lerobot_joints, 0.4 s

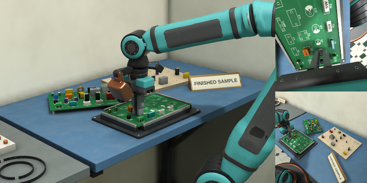R joints -18 -30 136 0 74 -67, 327 84 47, 0 0 -100, -100 9 0, 12. Base. Camera -585 1161 601, 61 -72 -33, -77 -64 -1
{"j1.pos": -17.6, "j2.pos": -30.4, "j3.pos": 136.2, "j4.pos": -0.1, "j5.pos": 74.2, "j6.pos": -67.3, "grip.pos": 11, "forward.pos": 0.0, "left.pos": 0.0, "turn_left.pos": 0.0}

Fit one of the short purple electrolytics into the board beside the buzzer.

{"j1.pos": -17.6, "j2.pos": -30.3, "j3.pos": 136.2, "j4.pos": -0.1, "j5.pos": 74.1, "j6.pos": -67.3, "grip.pos": 25, "forward.pos": 0.1, "left.pos": 0.0, "turn_left.pos": 0.0}
